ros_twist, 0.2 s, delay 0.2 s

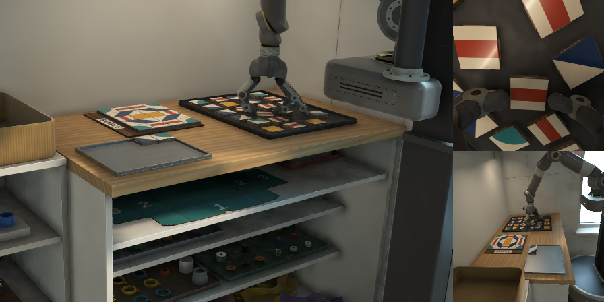R 590 -78 17, 1 1 -100, -61 -79 -1, 48, tips 0 -37 158, 30 124 157, 0 35 160, -30 125 157. Base. Camera -820 1243 498, 73 -61 -30, -63 -78 4

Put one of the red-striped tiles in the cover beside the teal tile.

twist: {linear: {x: 0.002, y: 0.001, z: -0.001}, angular: {x: 0.00, y: 0.00, z: 0.00}}
gripper: {position: 0.048}
thumb: {thumb_x: 0.000, thumb_y: 0.000, thumb_z: 0.000}
index: {index_x: 0.000, index_y: 0.000, index_z: 0.000}
middle: {middle_x: 0.000, middle_y: 0.000, middle_z: 0.000}
ring: {ring_x: 0.000, ring_y: 0.000, ring_z: 0.000}
cmd_vel: {linear: {x: 0.000, y: 0.000}, angular: {z: 0.00}}
